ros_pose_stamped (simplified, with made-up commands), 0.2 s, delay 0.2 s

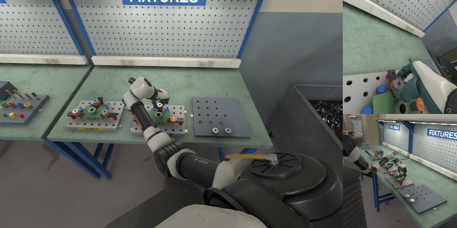R 573 -261 950, 1 1 -100, 31 -95 -1, 24, tips 16 27 124, 24 65 126, 6 66 125, -10 42 56, -22 41 52. Base. Head -30 50. Camera 61 -41 1535, 55 -32 -77, -50 -87 0
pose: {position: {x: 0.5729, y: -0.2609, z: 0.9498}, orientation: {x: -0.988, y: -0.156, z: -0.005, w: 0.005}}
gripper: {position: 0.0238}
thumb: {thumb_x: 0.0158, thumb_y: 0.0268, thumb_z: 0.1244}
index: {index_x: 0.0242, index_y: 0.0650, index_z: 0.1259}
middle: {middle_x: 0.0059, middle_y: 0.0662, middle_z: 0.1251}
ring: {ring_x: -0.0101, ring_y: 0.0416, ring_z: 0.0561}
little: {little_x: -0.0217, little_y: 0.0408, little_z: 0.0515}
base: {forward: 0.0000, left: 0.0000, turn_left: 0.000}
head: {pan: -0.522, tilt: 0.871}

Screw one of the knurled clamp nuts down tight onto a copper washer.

pose: {position: {x: 0.5721, y: -0.2608, z: 0.9494}, orientation: {x: -0.987, y: 0.160, z: -0.001, w: 0.003}}
gripper: {position: 0.0099}
thumb: {thumb_x: 0.0159, thumb_y: 0.0304, thumb_z: 0.1234}
index: {index_x: 0.0243, index_y: 0.0628, index_z: 0.1248}
middle: {middle_x: 0.0059, middle_y: 0.0641, middle_z: 0.1239}
ring: {ring_x: -0.0101, ring_y: 0.0431, ring_z: 0.0556}
little: {little_x: -0.0216, little_y: 0.0415, little_z: 0.0509}
base: {forward: 0.0000, left: 0.0001, turn_left: 0.000}
